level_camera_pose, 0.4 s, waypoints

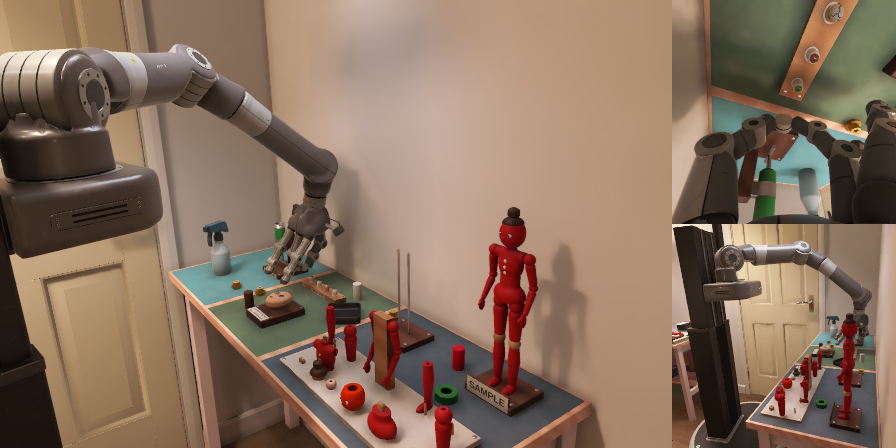R -110 491 1317, -21 97 15, -63 -2 -78, 19, tips 0 -23 175, 30 108 170, 0 19 178, -30 104 172. Base. Camera 1243, -1 28 96, 100 5 0
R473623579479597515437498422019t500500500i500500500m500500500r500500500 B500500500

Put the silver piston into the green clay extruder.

R472620580486599508445499417003t500504498i500494503m500494498r500498501
